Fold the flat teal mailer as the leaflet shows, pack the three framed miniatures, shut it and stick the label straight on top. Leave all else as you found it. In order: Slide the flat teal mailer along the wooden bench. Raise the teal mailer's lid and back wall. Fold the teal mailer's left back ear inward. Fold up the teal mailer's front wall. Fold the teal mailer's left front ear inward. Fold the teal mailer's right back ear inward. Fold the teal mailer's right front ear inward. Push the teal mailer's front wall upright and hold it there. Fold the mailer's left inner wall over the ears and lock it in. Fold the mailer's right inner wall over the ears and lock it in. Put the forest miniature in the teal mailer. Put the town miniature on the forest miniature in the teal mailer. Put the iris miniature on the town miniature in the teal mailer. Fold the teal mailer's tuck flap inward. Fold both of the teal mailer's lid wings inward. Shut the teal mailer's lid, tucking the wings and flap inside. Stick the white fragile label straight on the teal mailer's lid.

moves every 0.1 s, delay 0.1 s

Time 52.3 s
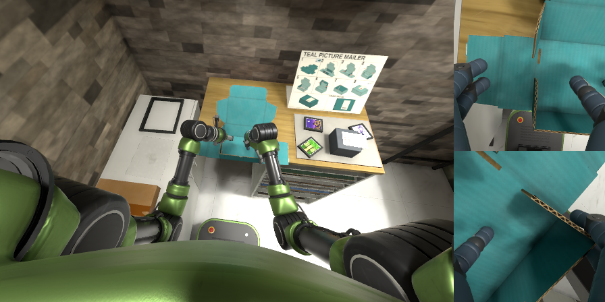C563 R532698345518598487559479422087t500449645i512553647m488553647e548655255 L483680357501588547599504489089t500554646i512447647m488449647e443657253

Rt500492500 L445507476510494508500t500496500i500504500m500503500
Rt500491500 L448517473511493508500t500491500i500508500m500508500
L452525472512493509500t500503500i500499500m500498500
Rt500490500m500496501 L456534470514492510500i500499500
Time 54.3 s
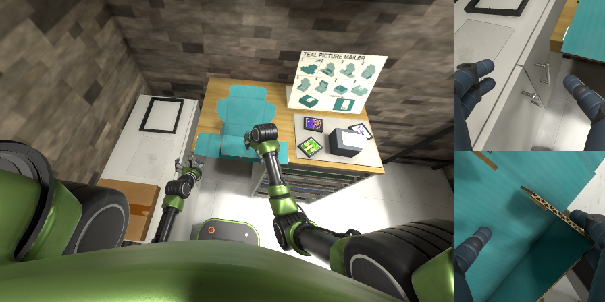C563 R532698345518598488558480421090t500446645i512553647m488553647e549655255 L447706338466558574594528521080t500549646i512452647m488452647e436647211

Rt500488499
hold
hold
hold
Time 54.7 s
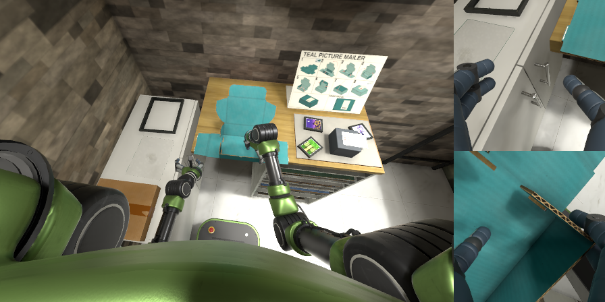C563 R532698345518598488558480421091t500445645i512553647m488553647e549655255 L447706338466558574594528521080t500549646i512452647m488452647e436647211

Rt500490499
L501501503
L500501511501499500500
L500501519502499500500
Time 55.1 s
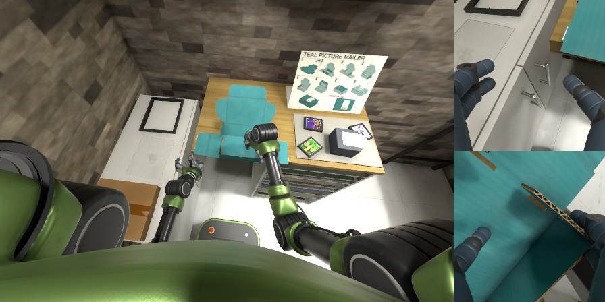C563 R532698345518598488558480421091t500445645i512553647m488553647e549655255 L447706338466558574594528521080t500549646i512452647m488452647e436647211

L500495523502500499500
L501486521501501499500
L503474515498503498500
Rt500491499 L504465511496505496500
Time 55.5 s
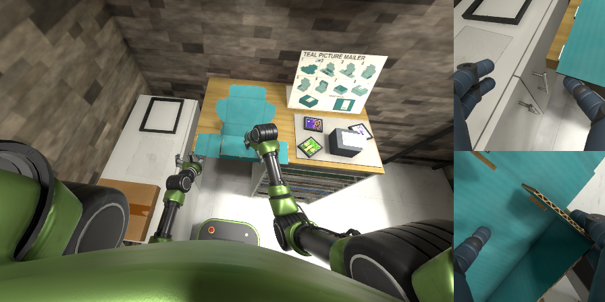C563 R532698345518598488558480421092t500444645i512553647m488553647e549655255 L447703344467556575594527521080t500549646i512452647m488452647e437649215

L508461509493508493500
L512461509491511490500
Rt500493499 L517464510490514488500t500501499
R500508499496500498500t500494500 L521468511490516486500
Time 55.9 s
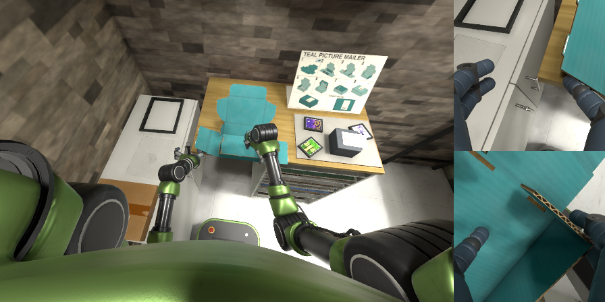C563 R532698345518598488558480421093t500443645i512553647m488553647e549655255 L450692347478565573597521511080t500549646i512452647m488452647e440651218

R500507499494499496500t500495500 L526472512491517484500
R500505500492498495500t500496500 L530477512493517483500t500505500i500496500m500496500
R500504500491497493500t500497500 L532482515495516483500t500507500i500495500m500495500
R500504500490497493500t500498500 L533488518496515484500i500497500m500497500
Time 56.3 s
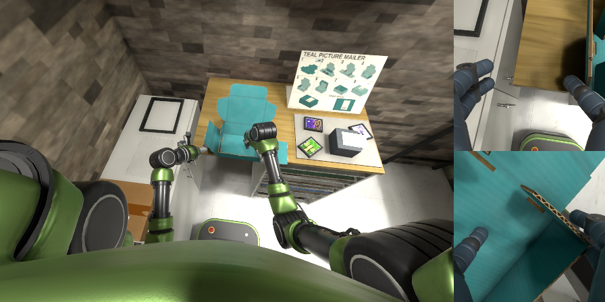C563 R532697345520597485558476422094t500442645i512553647m488553647e548655257 L460682351506573568599502489086t500552645i512450647m488449647e444655230

R500503500490497493500t500499500 L532492522497513486500t500513500i500490500m500491500
R500503499490497493500t500500501 L531496524498512488500t500508500i500495500m500496500
Rt500501501 L527499527500512490500t500515499i500489500m500489500
Rt500502501 L522501529501513492500t500518497i500488499m500487499
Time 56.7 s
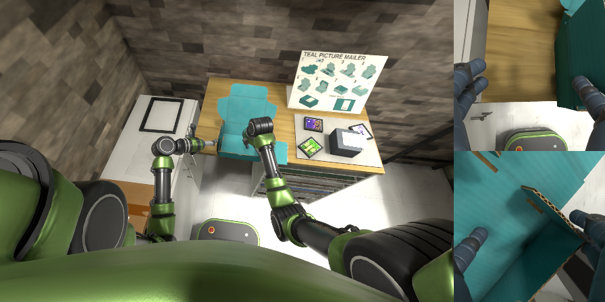C563 R532696346525595480559468426094t500442645i512553647m488554647e547654261 L471680358526573563596487475104t500562646i512442647m488442647e443657242

L517502532503514494500t500518497i500489500
Rt500503501m500499499 L513502533504514495500t500514497
L512503534505514496500i500498500m500498500
Rt500504501 L511503534506514496500t500502499
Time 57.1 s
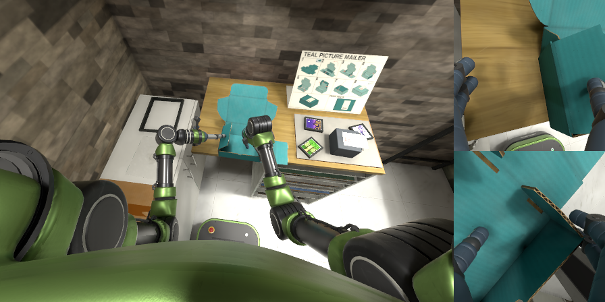C563 R532696346526594479559468426094t500443645i512553647m488554646e547653262 L476681367539569561590483461126t500579643i512431647m488431646e443657252

Rm500498500 L511503533506515496500t500498500
Rt500505501 L512503531506515495500t500496501
L512503527505516494500t500494502
Rt500506501m500497501 L513503524505517494500t500494502
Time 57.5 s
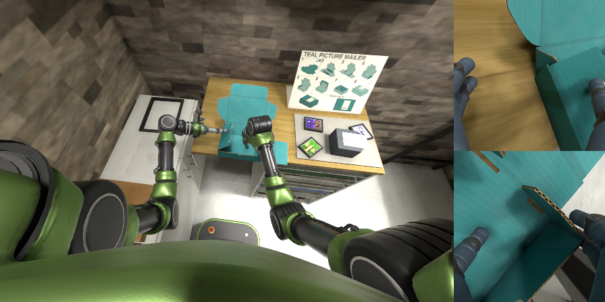C563 R532696346526594479559468426093t500443645i512553647m488555646e546653261 L480682377554562557581480445126t500578643i512431647m488431646e442656267

Rt500506501 L514503520505518493500t500493502
Rt500507501 L515503517505520492500t500493502
Rm500496500 L517503513505521491500t500494502
Rt500507501 L518503510505521491500t500495502
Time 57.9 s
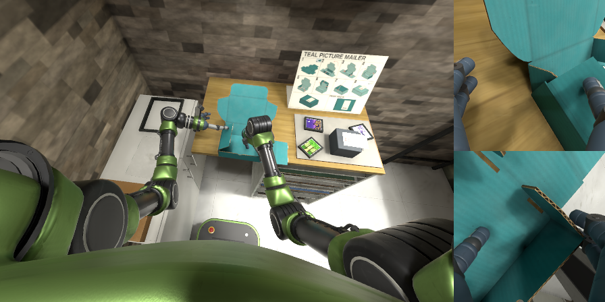C563 R532696346526594479559467426092t500445645i512553647m488554646e546653261 L485683384573552545563477426124t500571645i512431647m488431646e440650286

R502506496m500496500 L519501508507521491500
L518499507509519491500
Rm500495501 L517496506513517493500
L516494503516514494500
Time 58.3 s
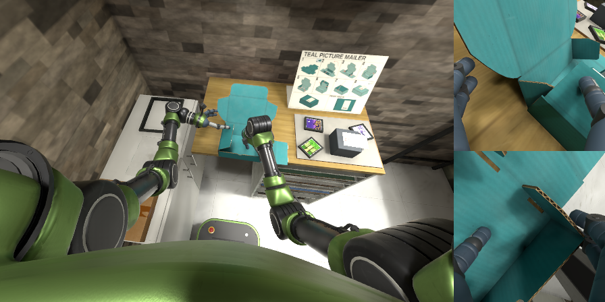C563 R531696345526594479559467426091t500446645i512553647m488555646e546653261 L490683386585542532544477413120t500568646i512431647m488431646e440644298

Rt500506502m500494501 L511494495515509496500
L506495485512504498500t500501499
R503506495 L502496478509500500500
Rm500493500 L500496474508498500500t500502499
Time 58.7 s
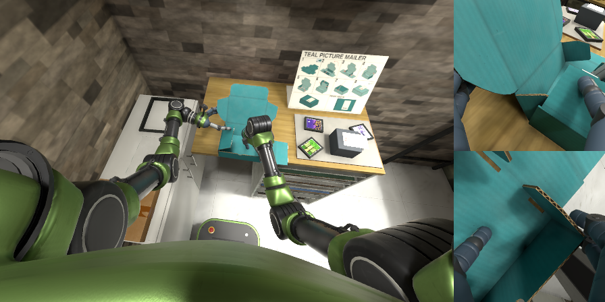C563 R531696345526594479559467426090t500446646i512553647m488554647e547653261 L493680383590532529534491406121t500568646i512428646m488431646e441643299

L500497474507498500500t500503499i500503501
L500498474507498500500i500504501
L500498474507499500500t500503499
L500499474507499501500i500504501
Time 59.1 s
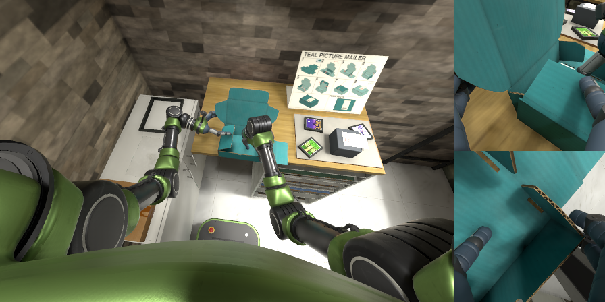C563 R532696345526594479559467426090t500446646i512553647m488553646e546653261 L492679377590530533536497407122t500569646i512429646m488431646e441648291

Rt500505500 L500498475506499502500i500504502
L500499476505499504500t500502500
Rm500494501 L500498478504499505500
L500498480503499505500t500502500
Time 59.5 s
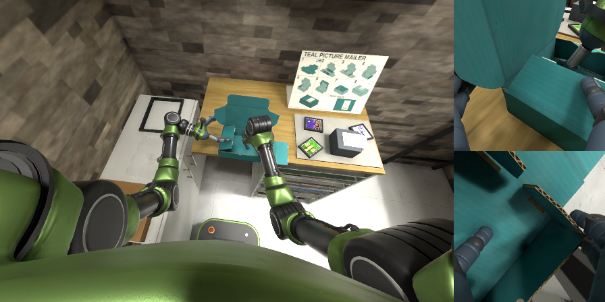C563 R532696345526594479559467426088t500448645i512553647m488553646e547653261 L492679369588530536537504407123t500570645i512430646m488431646e441653279

Rt500502501 L501498485502500504500
R502505496497500498500 L501499491501500503500i500504501
Rt500500501
R502506497
